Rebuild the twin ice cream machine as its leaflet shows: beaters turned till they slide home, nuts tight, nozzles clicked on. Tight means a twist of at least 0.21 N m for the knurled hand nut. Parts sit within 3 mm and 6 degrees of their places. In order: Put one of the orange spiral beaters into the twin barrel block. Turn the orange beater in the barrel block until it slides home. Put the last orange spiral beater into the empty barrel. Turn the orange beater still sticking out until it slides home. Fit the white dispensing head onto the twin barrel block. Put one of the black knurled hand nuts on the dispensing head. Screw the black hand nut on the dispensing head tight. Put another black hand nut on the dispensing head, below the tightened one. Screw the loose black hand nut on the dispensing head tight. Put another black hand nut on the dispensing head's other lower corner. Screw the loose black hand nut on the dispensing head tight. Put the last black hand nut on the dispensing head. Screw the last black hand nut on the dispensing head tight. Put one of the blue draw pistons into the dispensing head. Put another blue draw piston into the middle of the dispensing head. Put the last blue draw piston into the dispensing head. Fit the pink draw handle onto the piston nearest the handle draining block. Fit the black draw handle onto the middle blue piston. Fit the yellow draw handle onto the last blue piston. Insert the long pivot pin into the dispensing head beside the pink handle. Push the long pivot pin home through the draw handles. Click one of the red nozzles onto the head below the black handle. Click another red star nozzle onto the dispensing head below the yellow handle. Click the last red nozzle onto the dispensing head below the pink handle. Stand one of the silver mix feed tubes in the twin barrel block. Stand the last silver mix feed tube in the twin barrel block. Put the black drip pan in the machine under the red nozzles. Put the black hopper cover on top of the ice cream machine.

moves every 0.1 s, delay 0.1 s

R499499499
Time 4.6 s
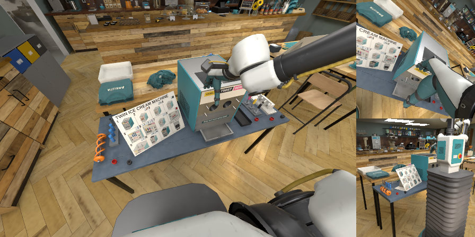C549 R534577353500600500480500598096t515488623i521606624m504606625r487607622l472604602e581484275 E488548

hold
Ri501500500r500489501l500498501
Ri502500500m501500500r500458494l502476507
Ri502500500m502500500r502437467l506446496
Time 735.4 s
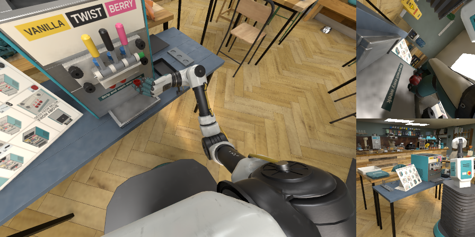C563 R464593338404493527473499404011t520529624i515566626m506544564r490543556l478541551e546619281 E480552

hold
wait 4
R499495500
R498490502501501500500
R497485504
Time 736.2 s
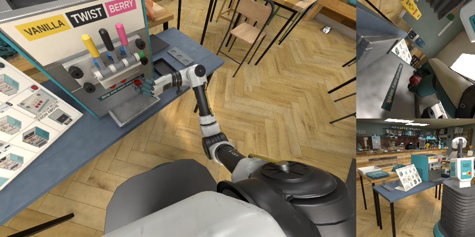C563 R463592339404493527473500404011t520529624i515566626m506544564r490543556l478541551e546618282 E480552

R497483504501502499500
R498485502
R498490500
R499493499
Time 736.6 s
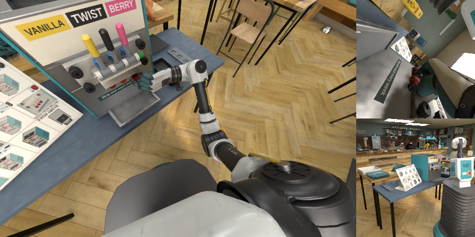C563 R463587341404493529471501404011t520529624i515566626m506544564r490543556l478541551e545617284 E480552

R499494499
R498494499
R497495499
R496496500
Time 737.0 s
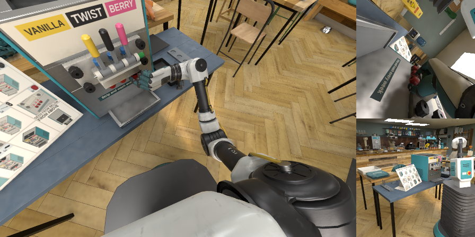C563 R462585341404493529471501404011t520529624i515566626m506544564r490543556l478541551e544617284 E480552

R496497500
R496497500
R497497499
hold
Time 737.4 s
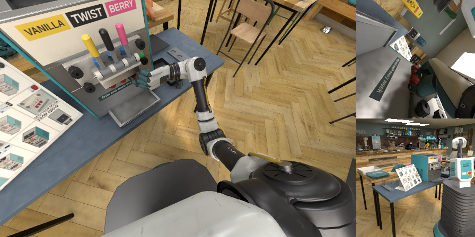C563 R461585341404493529471501404011t520529624i515566626m506544564r490543556l478541551e542617285 E480552

hold
R499497499t501514496i502485496
R498497499t502523492i504476492
R498496499t502529488i505470488
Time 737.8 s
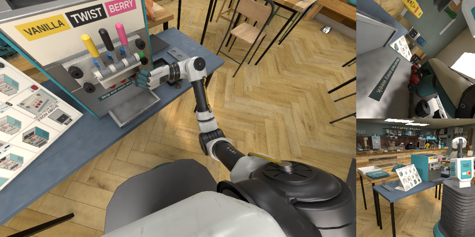C563 R461585341404493528471501404010t522530624i515566626m506544564r490543556l478541551e542617285 E480552

R498495499t501529488
R498495500i504470487m500501499
R498494499t498528489i504470487l500501499
R498494499
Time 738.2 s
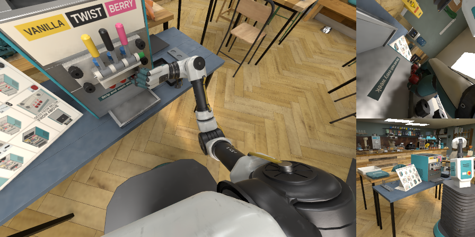C563 R460584341404494528471501404009t523531624i517565626m506545563r490543556l478542551e541616285 E480552

R498493499
R498492499
R499493500t497516493i504476489
R501493501
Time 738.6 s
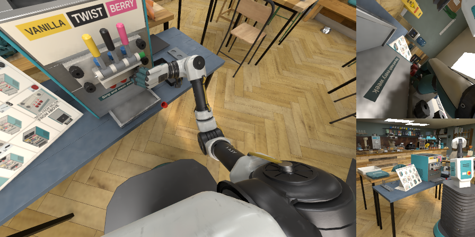C563 R460583341404494528472501404000t522549618i517556623m506545563r490543556l478542551e541616286 E480552

R501492502
R501491501
hold
R501491501
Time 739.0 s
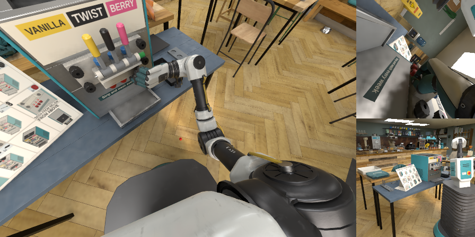C563 R460583340404494528472501404000t521550618i517557624m506545563r490543556l478542551e542616285 E480552

hold
hold
hold
hold
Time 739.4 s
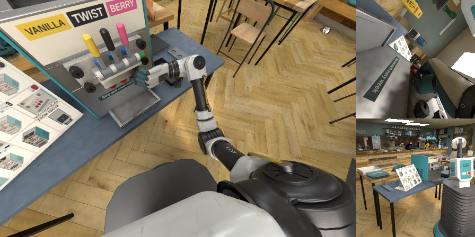C563 R460583340404494528472501404000t521550618i517557624m506545563r490543556l478542551e542616285 E480552

R501493501t497507497i504479491
R501494501t496501500i502485494
R501496501t495497501i502489496
R501499501t495495502i501492497
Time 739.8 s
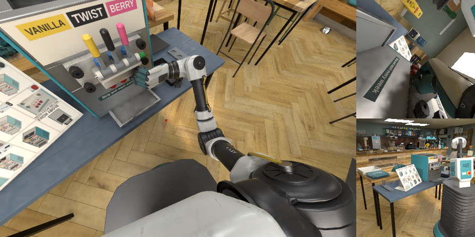C563 R460583341404494528472501404000t521548619i516557624m506545562r490543556l478542551e542616285 E480552

R500502501t495493503i501494498
R500504501t496493503i501495499
R500506500t496493502i500496499
R500507499500500499500t497497501i500496499
